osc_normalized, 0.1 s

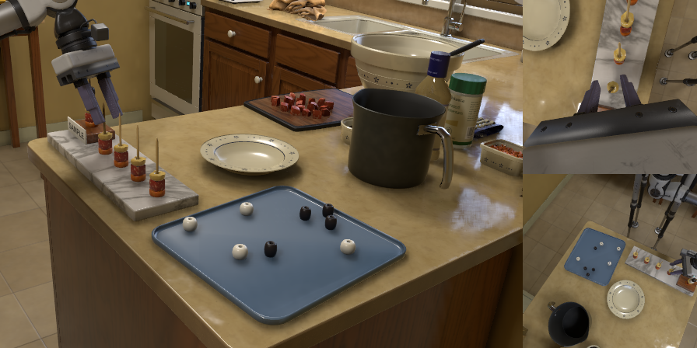R 683 207 98, 14 -45 -88, -96 -28 0, 37. Camera 142 -720 466, 66 63 -41, 71 -70 7

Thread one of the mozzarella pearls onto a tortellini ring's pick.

[0.024, -0.109, 0.083, -0.002, 0.000, 0.056, 0.39]
